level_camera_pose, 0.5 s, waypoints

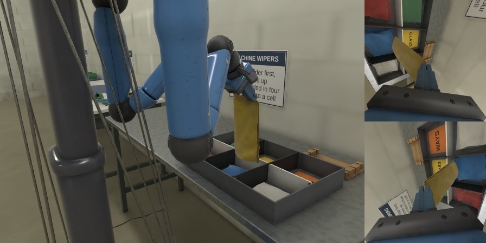R 226 188 881, 54 74 41, -63 67 -38, 3. L 173 174 968, 67 73 15, 64 -67 38, 2. Base. Camera 512, -1 29 96, 100 5 0
R557547470554574541437567462003 L543543492567573515564433538002 B500500500

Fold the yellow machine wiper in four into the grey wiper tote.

R556548470553574541436567462000 L543545492567573515564433539000
